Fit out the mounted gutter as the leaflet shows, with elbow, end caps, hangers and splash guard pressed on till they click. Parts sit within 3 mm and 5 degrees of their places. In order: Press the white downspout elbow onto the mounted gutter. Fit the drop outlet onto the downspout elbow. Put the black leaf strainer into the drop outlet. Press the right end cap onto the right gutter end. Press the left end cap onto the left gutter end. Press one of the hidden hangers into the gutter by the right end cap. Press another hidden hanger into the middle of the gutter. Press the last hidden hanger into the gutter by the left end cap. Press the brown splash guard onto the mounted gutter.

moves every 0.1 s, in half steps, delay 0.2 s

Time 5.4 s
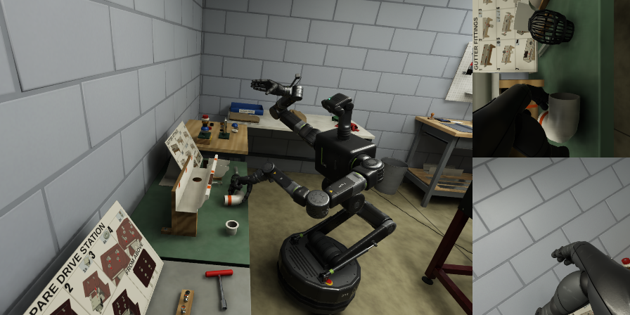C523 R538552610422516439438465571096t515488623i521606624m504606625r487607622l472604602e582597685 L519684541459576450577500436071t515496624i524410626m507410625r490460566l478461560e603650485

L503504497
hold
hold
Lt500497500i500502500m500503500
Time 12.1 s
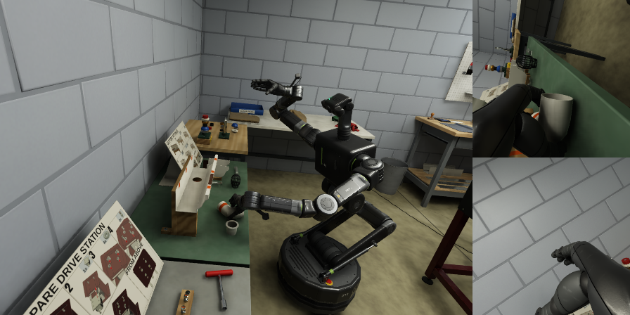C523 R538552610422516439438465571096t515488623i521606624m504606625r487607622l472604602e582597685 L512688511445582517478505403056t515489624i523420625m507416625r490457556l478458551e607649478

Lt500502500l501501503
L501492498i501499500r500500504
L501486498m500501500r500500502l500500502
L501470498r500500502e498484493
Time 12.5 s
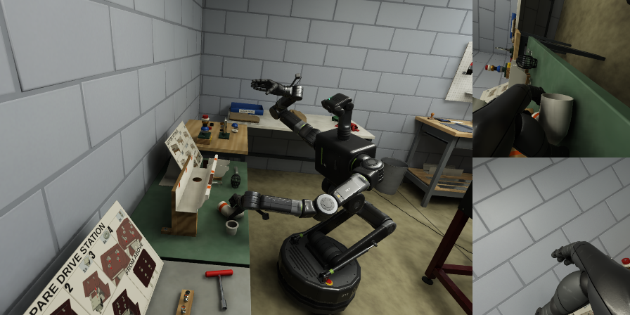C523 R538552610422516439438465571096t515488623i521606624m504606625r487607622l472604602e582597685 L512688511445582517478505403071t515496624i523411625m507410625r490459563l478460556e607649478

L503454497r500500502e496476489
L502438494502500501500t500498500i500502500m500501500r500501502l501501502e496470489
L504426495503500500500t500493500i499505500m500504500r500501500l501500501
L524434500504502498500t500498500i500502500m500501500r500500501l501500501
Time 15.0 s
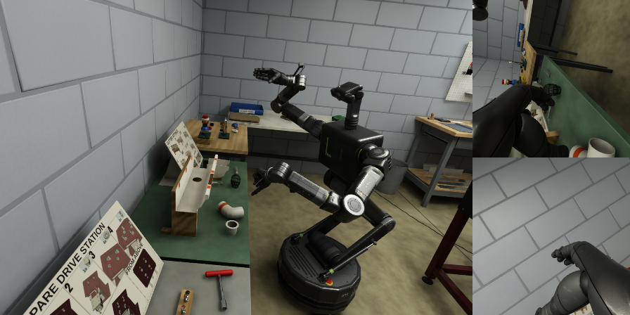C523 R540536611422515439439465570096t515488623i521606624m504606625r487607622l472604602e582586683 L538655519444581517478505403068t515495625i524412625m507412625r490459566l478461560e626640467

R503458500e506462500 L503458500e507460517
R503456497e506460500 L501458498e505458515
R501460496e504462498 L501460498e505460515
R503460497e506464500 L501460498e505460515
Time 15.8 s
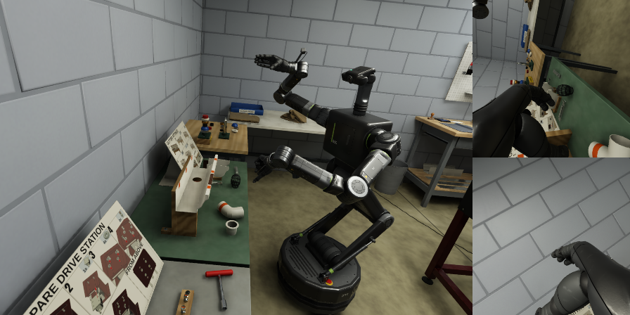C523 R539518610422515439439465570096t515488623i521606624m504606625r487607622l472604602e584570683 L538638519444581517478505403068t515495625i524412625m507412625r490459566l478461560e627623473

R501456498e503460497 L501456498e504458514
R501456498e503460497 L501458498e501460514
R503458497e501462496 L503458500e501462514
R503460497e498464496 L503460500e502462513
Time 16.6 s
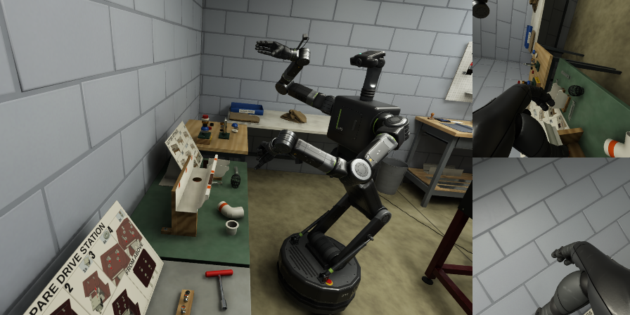C523 R538502610422515439439465571096t515488623i521606624m504606625r487607622l472604602e585554682 L537622519444581517478505403068t515495625i524412625m507412625r490459566l478461560e628606479

Re497496497 Le501500508
hold
R504496498500500500500
hold
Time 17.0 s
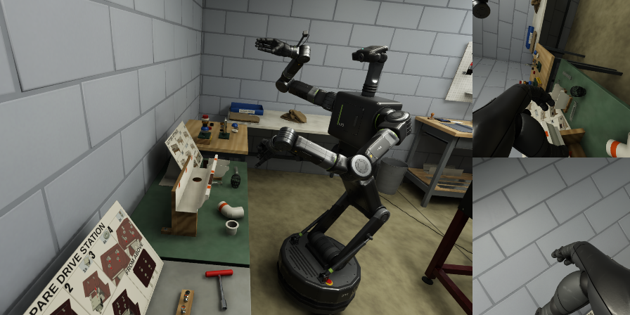C523 R538500610422515439438465570096t515488623i521606624m504606625r487607622l472604602e585551682 L538620519445582517478506403068t515495625i524412625m507412625r490459566l478461560e628603481

hold
hold
B505499496
B513497489
B524495481
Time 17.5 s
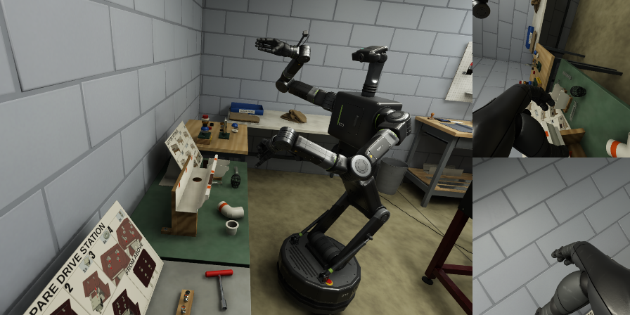C523 R538500610422515439438465571096t515488623i521606624m504606625r487607622l472604602e585551682 L538620519445582517478506403068t515495625i524412625m507412625r490459566l478461560e628603482

B534493473
B542491467
B549489461
B555488456
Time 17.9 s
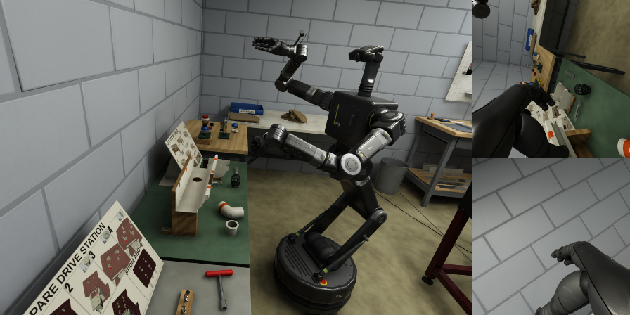C523 R532499615419515444442465574096t515488623i521606624m504606625r487607622l472604602e581551685 L527619525445581520473505404068t515495625i524412625m507412625r490459566l478461560e614603483

B557487454
R502498501 B558487454
B556487455
R507496501500500500500 B553488457
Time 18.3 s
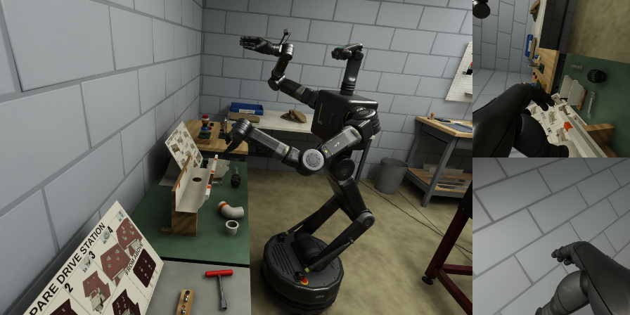C523 R513500630412515454452465580096t515488623i521606624m504606625r487607622l472604602e572551693 L497620541449581527461506408068t515495625i524412625m507412625r490459566l478461560e579603488

B548489461
B542491466
B535492472
B526495479
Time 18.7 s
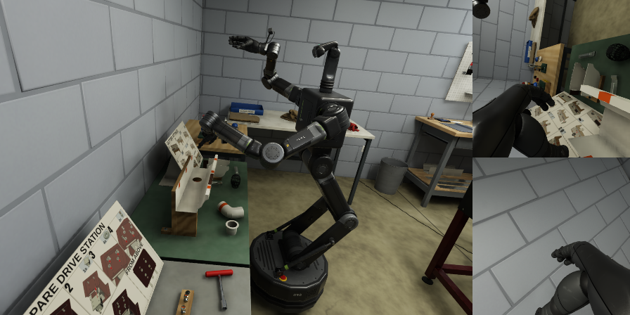C523 R497500648407516466462465586096t515488623i521606624m504606625r487607622l472604602e564551702 L469620561453582533450506414068t515495625i524412625m507412625r490459566l478461560e544603498

B515497488
hold
hold
hold
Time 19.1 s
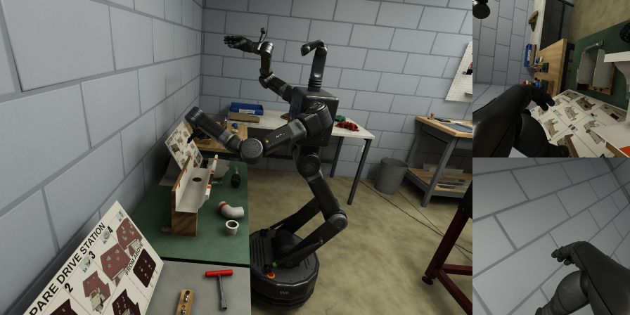C523 R489500658405516472468465588096t515488623i521606624m504606625r487607622l472604602e560551707 L456620573455582536444506417068t515495625i524412625m507412625r490459566l478461560e527603504

hold
hold
hold
hold
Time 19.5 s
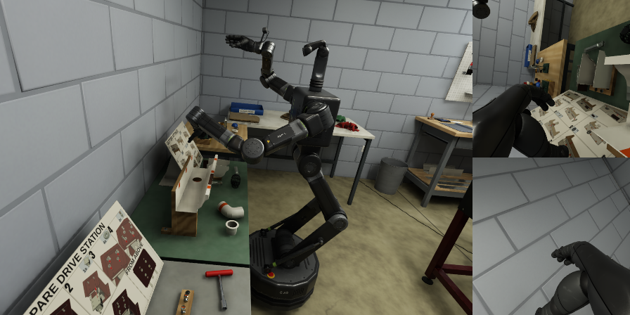C523 R492499657405515472468465588096t515488623i521606624m504606625r487607622l472604602e560551707 L458619572455581536444506417068t515495625i524412625m507412625r490459566l478461560e527603504

hold
hold
hold
L507500498500492500500
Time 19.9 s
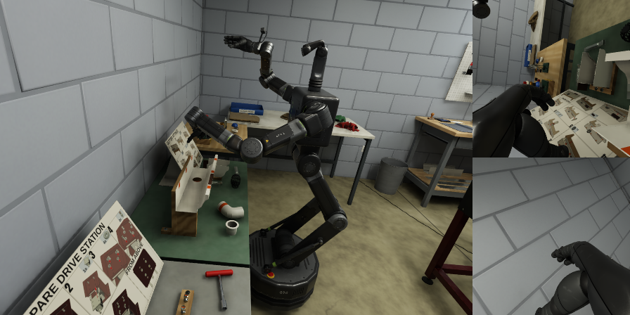C523 R490500657405516472468465588096t515488623i521606624m504606625r487607622l472604602e560551707 L457620573455582536444506417068t515495625i524412625m507412625r490459566l478461560e527603505

L513502498500482500500
L525504496499468502500
L535506494499456502500
L542506494500448503500
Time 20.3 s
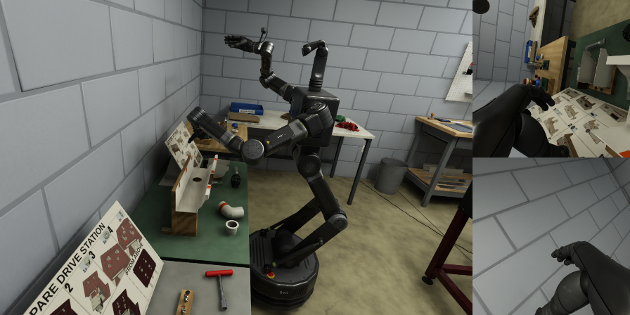C523 R490500657405516472468465588096t515488623i521606624m504606625r487607622l472604602e560551707 L458620573453582533449505414068t515495625i524412625m507412625r490459566l478461560e529605503

L545504494500444506500
L548502491501444508500
L549502490502444510500
L549500487504444511500
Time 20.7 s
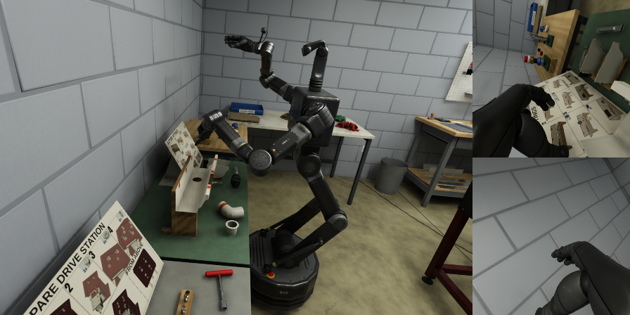C523 R491500657405515472468465588096t515488623i521606624m504606625r487607622l472604602e560551707 L465622571443581514482504402068t515495625i524412625m507412625r490459566l478461560e538613495

L549496484504446514500
L553494480505446518500e551554518
L555494477507446519500
L554496473508446521500
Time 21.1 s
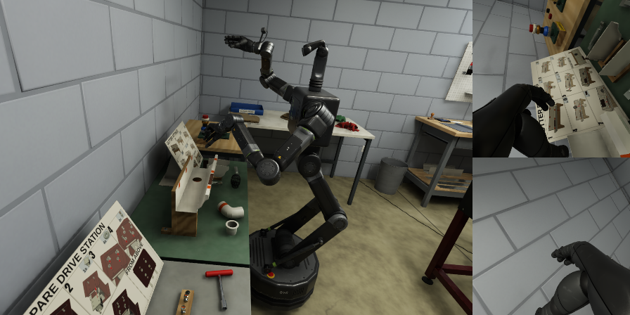C523 R490500657405516472468465588096t515488623i521606624m504606625r487607622l472604602e560551707 L475622568435576491520505402068t515495625i524412625m507412625r490459566l478461560e547621492

L553496470510446522500
L553498464511448523500
L553500461514448523500
L551506457517450523500
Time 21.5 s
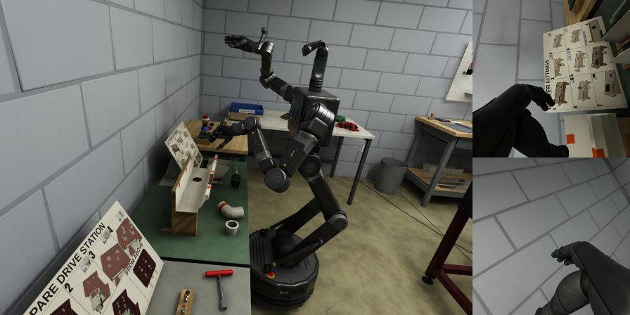C523 R491500657405515472468465588096t515488623i521606624m504606625r487607622l472604602e560551707 L486620562432567470553517417068t515495625i524412625m507412625r490459566l478461560e559633498

L548514454521452524500
L545518452523454523500
L542522452526454522500
L537530452527454521500
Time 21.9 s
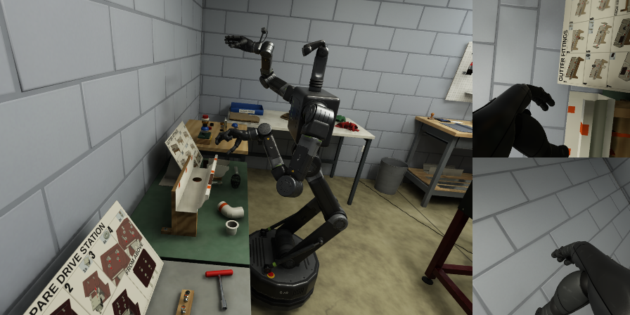C523 R491500657405515472468465588096t515488623i521606624m504606625r487607622l472604602e560551707 L497621553435561455574537444068t515495625i524412625m507412625r490459566l478461560e576641503

L531538453531456519500e571508510
L527544452532458518500e561504506
L522550450534458516500e556502509
L520560451538458515500e552502517
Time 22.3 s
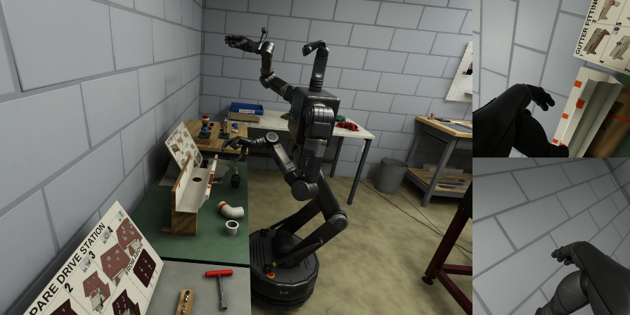C523 R491499657405515472468465588096t515488623i521606624m504606625r487607622l472604602e560551707 L505627544441562448579557479068t515495625i524412625m507412625r490459566l478461560e594645506

L517564454539460513500e544502520
L513570455539460510500e534502522
L509574457540460509500e523502520
L504580456540460509500e505500504
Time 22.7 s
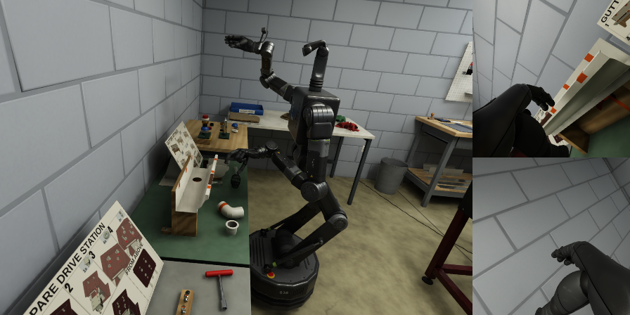C523 R491500657405515472468465588096t515488623i521606624m504606625r487607622l472604602e560551707 L510639534449569449573566518068t515495625i524412625m507412625r490459566l478461560e605645508

L500584457542462507500e497500503
L499588459541462504500e492500501
L499586462541464502500e490502499
L498566469533472502500e493502502
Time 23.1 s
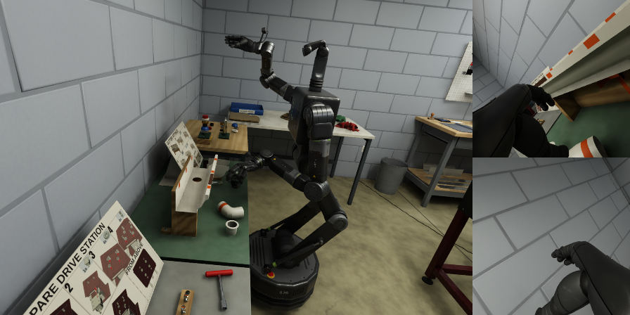C523 R491499657405515472468465588096t515488623i521606624m504606625r487607622l472604602e560551707 L512656526458580457558560555068t515495625i524412625m507412625r490459566l478461560e607645510

L500546479523480501500e499502507
L501524490
L500506494503496500500
hold
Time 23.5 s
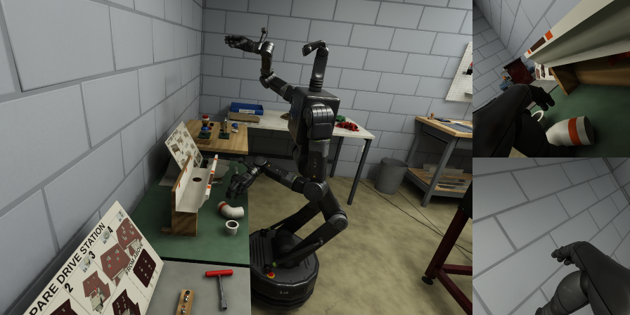C523 R491500657405515472468465588096t515488623i521606624m504606625r487607622l472604602e560551707 L512671520464588469543545578068t515495625i524412625m507412625r490459566l478461560e606646510

L498498499
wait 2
L498500499
L496502499
hold
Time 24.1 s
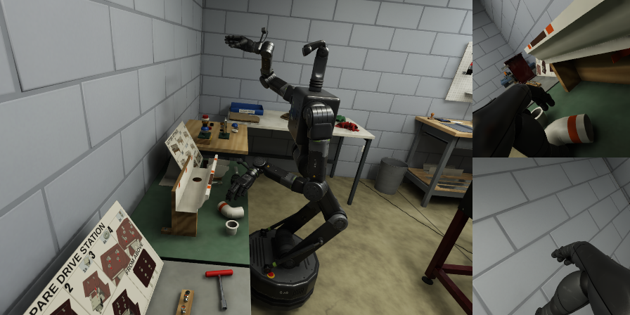C523 R491499657405515472468465588096t515488623i521606624m504606625r487607622l472604602e560551707 L512672520464588470541544580068t515495625i524412625m507412625r490459566l478461560e606646511

hold
hold
L497512492500502500500
L492526485500504500500
L486540480500504500500
